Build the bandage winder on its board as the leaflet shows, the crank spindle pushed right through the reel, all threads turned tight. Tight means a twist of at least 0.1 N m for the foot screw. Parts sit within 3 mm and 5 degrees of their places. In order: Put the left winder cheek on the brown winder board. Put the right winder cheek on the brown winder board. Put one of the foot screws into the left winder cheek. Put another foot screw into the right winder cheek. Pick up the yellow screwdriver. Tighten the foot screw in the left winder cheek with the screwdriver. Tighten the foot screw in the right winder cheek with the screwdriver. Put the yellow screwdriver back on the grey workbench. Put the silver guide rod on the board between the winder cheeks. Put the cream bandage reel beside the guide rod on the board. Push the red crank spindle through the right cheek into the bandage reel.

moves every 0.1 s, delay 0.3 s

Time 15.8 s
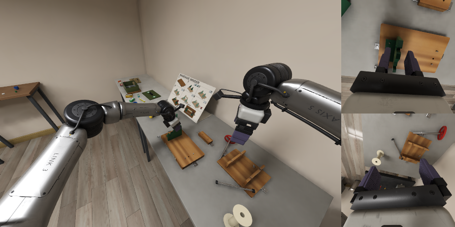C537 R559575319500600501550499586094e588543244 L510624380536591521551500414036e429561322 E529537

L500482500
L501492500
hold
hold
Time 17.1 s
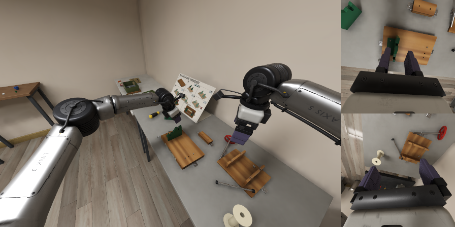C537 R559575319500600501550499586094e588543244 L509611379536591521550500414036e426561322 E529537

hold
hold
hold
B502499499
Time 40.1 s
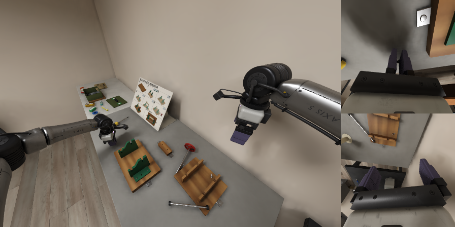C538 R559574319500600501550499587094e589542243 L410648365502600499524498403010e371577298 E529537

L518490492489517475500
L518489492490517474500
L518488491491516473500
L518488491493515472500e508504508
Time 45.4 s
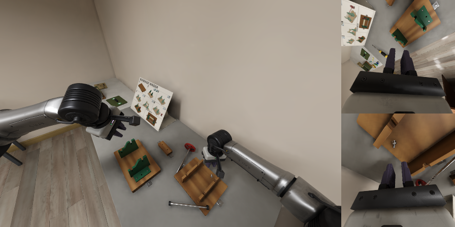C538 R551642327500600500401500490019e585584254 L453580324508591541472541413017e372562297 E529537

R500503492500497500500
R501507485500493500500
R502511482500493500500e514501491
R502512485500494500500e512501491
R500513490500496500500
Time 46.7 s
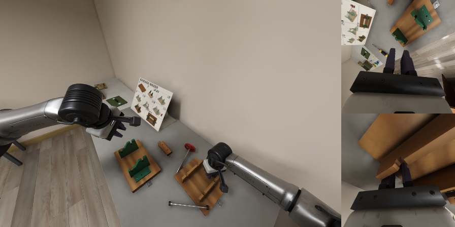C538 R551653319500600500402500479019e591588250 L453580324508591540472541413017e371562297 E529537

R500501500500500500497
hold
R500501500500500500497
hold
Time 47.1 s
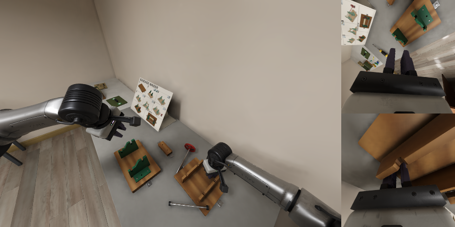C538 R551653319500600500402500479011e591588250 L453580324508591540472541413017e371562297 E529537

hold
hold
R501489500500501500500
R502479501500504500500
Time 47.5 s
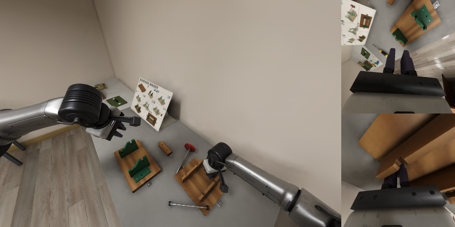C538 R552653319500600500402500479010e591588250 L453580324508591540472541413017e371562297 E529537

R504479503501511500500
R506490504500518500500
R508498504500525500500
R510501505500529500500 L500500500
R511502506500531500500
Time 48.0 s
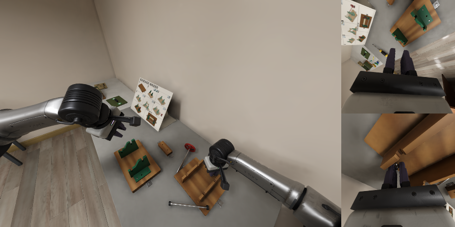C538 R553646320500600501401500490010e592584250 L453580325508591541472541413017e372562297 E529537

R511502506500532500500
R510502505500532500500
R511502505500532500500
R511502506500531500500
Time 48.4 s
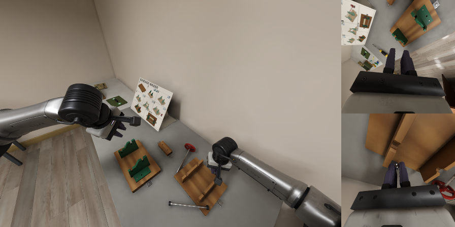C538 R557647322500600500405500531010e592585250 L453580325508591540472541413017e372562297 E529537

R511502506500531500500
R510502506500532500500
R510503505500532500500
R511503506500532500500
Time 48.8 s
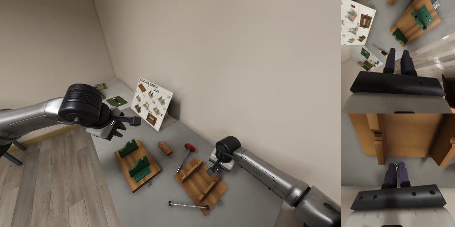C538 R561647324500600500429500570010e592586250 L453580325508591540472541413017e372562297 E529537

R511502506500531500500
R511501506501531500500
R510502505501531499500
R509502505500528500500
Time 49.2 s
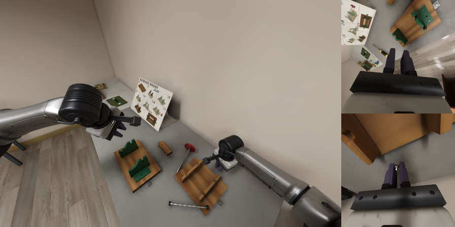C538 R565649326500600500463500593010e591587250 L453580324508591540472541413017e372562297 E529537

R508502504500524500500
R506504503500518500500
R505508502500513500500
R503513501500507500500
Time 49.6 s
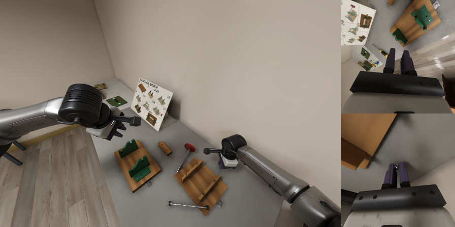C538 R569649329500600500506500600010e590587251 L453580324508591540472541413017e372562297 E529537

R501516501500503500500
R500511500
hold
hold
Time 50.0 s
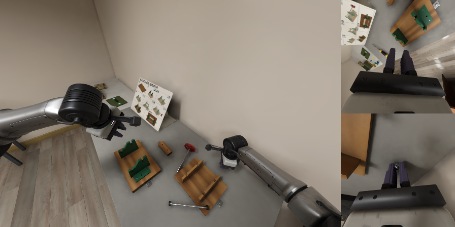C538 R572653329500600500526500597010e588591251 L453580325508591540472541413017e372562297 E529537

R500501500500500500512
hold
hold
hold
hold
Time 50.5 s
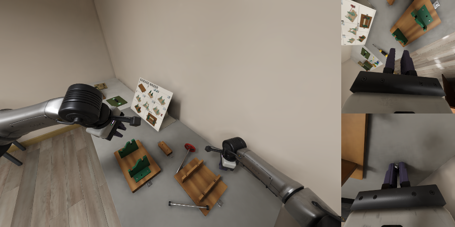C538 R572655330500600500527500596010e588591252 L453580324508591540472541413017e372562297 E529537

hold
R499497499
R499488499
R505480498500501500500e507486498
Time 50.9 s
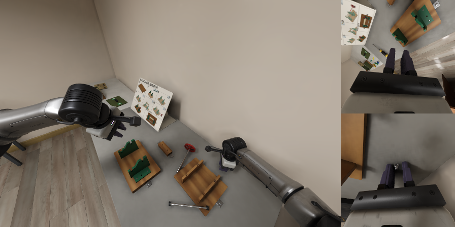C538 R572655330500600500527500596022e588591251 L453580325508591541472541413017e372562297 E529537

R515478495500504500500e513482493
R520482492500506500500e516487490
R519487492500505500500
R512493495500503500500
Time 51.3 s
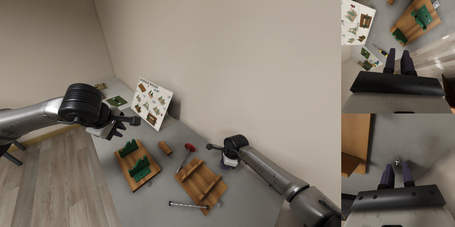C538 R574648329500600500529500596022e591586250 L453580325508591540472541413017e372562297 E529537

hold
hold
hold
R500500499
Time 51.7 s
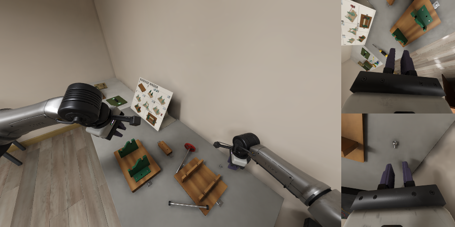C538 R579644327500600500534500594022e595583248 L453580325508591540472541413017e372562297 E529537

hold
R500500500
R495502503500502500500
R486506506500506500500
R476509510500510500500
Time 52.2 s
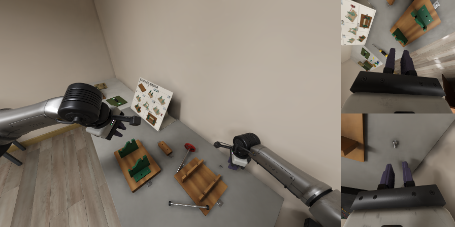C538 R580644326500600500534500594022e595583247 L453580325508591540472541413017e372562297 E529537

R470511513500512500500
R472513512500511500500
R480514508500508500500
R490514504500504500500
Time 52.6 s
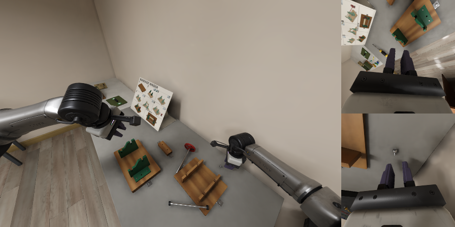C538 R573647329500600500543500590022e589586252 L453580324508591540472541413017e372562297 E529537

R496515502
R499512500500500500497
R500506500500500500500
hold
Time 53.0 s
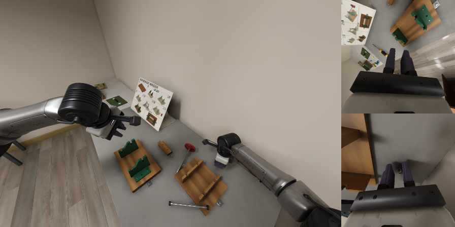C538 R565652332500600500552500586022e583589255 L453580324508591540472541413017e372562297 E529537

R500502500500500500497
hold
R500502499500500500497
hold
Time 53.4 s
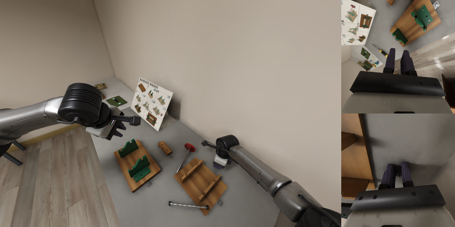C538 R565654333500600500552500586017e583590255 L453580325508591541472541413017e372562297 E529537

R500502499500500500497
hold
R500502500500500500497
hold
